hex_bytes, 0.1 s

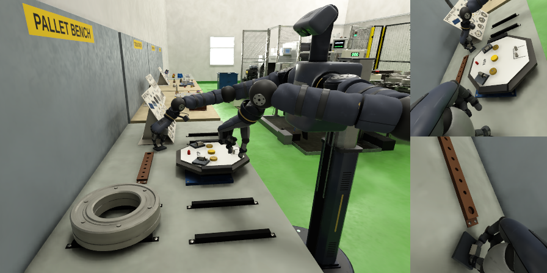R -236 436 1163, -15 97 19, -76 0 -65, 2, tips 15 38 123, 16 66 125, 6 44 65, -10 41 58, -21 39 52. L 93 292 706, 0 100 1, 63 1 -78, 17, tips 15 -24 124, 16 -69 126, 6 -43 74, -10 -40 66, -21 -39 60. Base. Camera 463, 0 32 95, 100 0 0

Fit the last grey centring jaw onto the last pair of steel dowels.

7FE7EF7387F68007CBFFF8008008008008008008008008007F48087FC7FA80C7F7800800800800800800D02800800800800800800800800800800800800800800800800800800
